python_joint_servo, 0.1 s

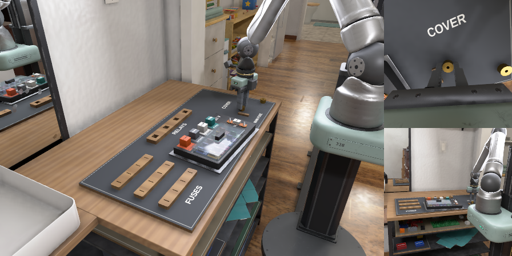R joints 131 36 30 128 -42 26 -142, -65 -382 35, 0 0 -100, -96 27 0, 22. Torso joints 481. Base. Camera 948 -71 521, -77 -41 -49, -47 88 0
arm.servo_j([2.288, 0.628, 0.517, 2.226, -0.728, 0.451, -2.475])
arm.gripper.move(0.022)
torso.move(0.481)
base.move(0.000, 0.000, 0.000)

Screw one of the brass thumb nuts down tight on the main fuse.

arm.servo_j([2.340, 0.589, 0.588, 2.236, -0.702, 0.496, -2.566])
arm.gripper.move(0.000)
